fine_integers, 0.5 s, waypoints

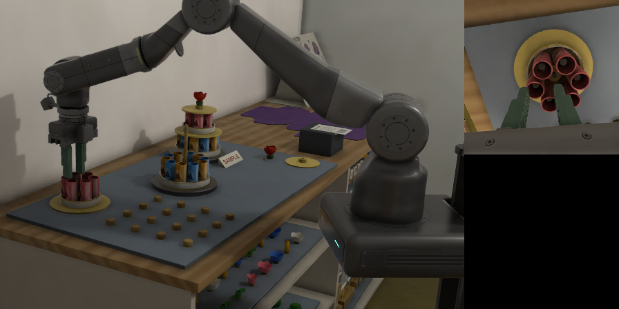R 717 -258 97, 0 0 -100, -60 -80 0, 31. Base. Camera 524 1281 595, -11 -95 -28, -99 9 5
71719,-25823,9684,29827,-9852,-1,3061,0,0,0

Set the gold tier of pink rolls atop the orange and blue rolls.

70578,-27640,10185,29885,-9714,-6,8284,28,41,0
